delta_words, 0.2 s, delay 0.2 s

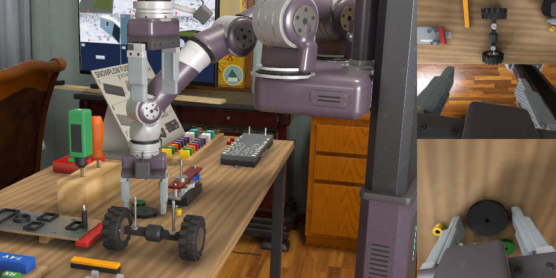R -134 443 1262, 0 100 0, -100 0 1, 72. L -90 146 1022, 1 100 0, 44 0 90, 92. Base. Camera 461, 0 22 98, 100 -2 0

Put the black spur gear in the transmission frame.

R down 6 tipaway 0 L right 0 B500500500
